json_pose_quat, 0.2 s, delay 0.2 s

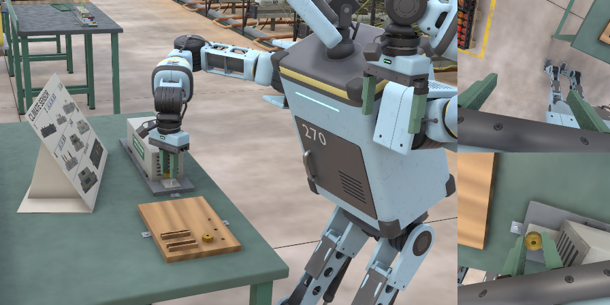R 413 -298 62, 0 0 -100, 35 -94 0, 24. L 282 368 402, 0 0 -100, 0 -100 0, 110. Base. Camera 1115 1163 754, -49 -79 -36, -86 51 4
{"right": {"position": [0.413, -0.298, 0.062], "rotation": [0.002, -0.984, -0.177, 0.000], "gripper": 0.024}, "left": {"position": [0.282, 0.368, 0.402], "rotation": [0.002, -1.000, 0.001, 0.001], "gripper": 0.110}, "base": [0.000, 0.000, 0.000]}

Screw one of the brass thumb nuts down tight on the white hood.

{"right": {"position": [0.408, -0.299, 0.059], "rotation": [0.002, -0.984, -0.176, 0.001], "gripper": 0.000}}
